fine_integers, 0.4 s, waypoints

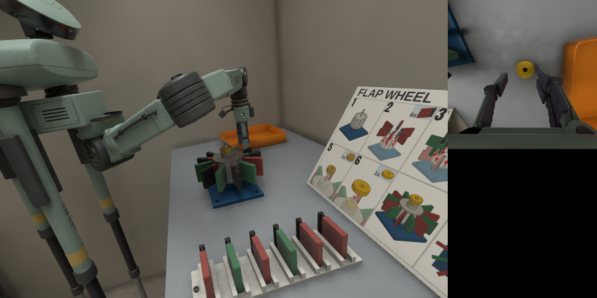R 682 81 80, 1 0 -100, 19 98 0, 56. Base. Camera 464 -685 349, 16 93 -34, 97 -22 -14
68237,8149,7960,2960,31200,-5,5581,0,0,0

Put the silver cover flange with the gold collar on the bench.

64090,773,16800,5184,31008,-62,5580,-36,-41,-1
